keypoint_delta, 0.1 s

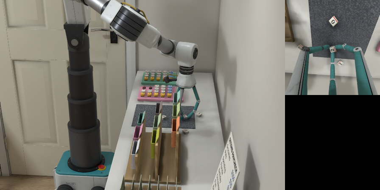R 179 834 1622, 0 100 0, 50 0 86, 22, tips 0 -18 200, 15 9 199, -15 9 200. Base. Camera 853, 0 41 91, 100 0 0

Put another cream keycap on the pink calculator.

R493480511511501512494500488t500503499i497498499m504497499 B500500500
